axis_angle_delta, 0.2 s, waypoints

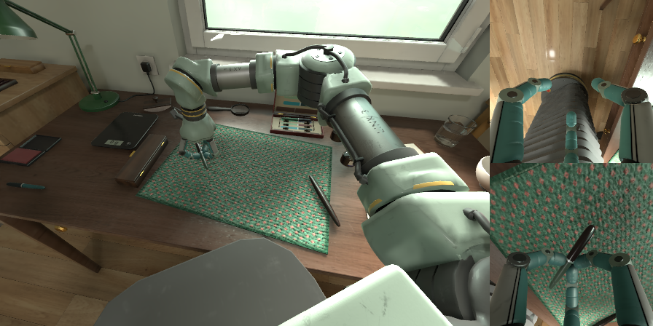R 559 -89 816, 3 -2 -100, 1 -100 2, 10, tips 0 -17 133, 10 7 131, -7 5 131. L 325 405 901, 0 0 -100, 100 0 0, 71, tips 0 44 147, 37 -22 147, -37 -22 147. Base. Head -23 46. Camera 99 -29 1251, 64 -27 -72, -39 -92 0

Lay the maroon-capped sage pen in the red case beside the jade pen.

right position: 0.5 -6.7 0.6; rotation: -0.01 -0.10 -1.00 23.9; gripper: 0.0; thumb: 0.0 0.3 -0.2; index: -0.1 -0.2 -0.1; middle: 0.1 -0.2 -0.2
left position: 0.0 0.0 0.0; rotation: 0.80 -0.60 -0.08 0.1; gripper: 7.2; thumb: 0.0 0.0 -0.1; index: 0.1 -0.1 0.0; middle: -0.1 -0.1 0.0
base: 0.0 0.0 0.0
